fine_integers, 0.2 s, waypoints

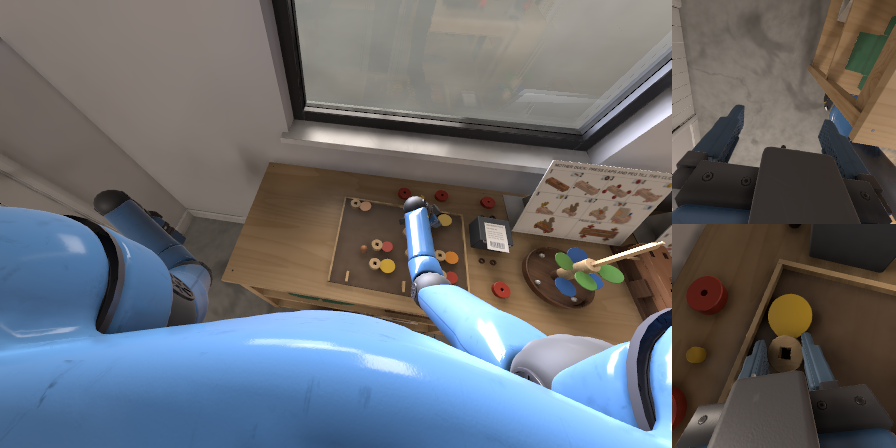R 618 -332 829, 30 -60 -75, -89 -45 0, 42. L 341 659 917, 0 0 -100, 0 -100 0, 94. Base. Camera 95 10 1650, 47 7 -88, 15 -99 0
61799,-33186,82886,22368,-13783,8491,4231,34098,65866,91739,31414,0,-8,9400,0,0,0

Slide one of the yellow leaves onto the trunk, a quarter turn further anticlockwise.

61806,-33179,83346,22366,-13830,8587,3255,34094,65869,91737,31415,0,-4,9400,-1,7,0
